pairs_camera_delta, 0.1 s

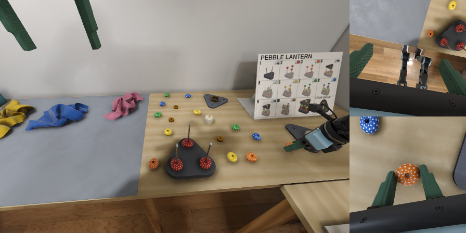R 436 109 495, -16 49 86, 89 -29 34, 39. L -209 -136 245, 0 76 65, 100 -4 5, 110. Base. Head -4 41. Camera 443, 0 -76 -65

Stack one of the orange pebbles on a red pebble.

R: position x=-40 y=-12 z=-24 rotation rx=+0.0 ry=-3.9 rz=-3.3 grip=-38 | L: position x=+0 y=+0 z=+0 | base forward=+0 left=+0 turn_left=+0.0
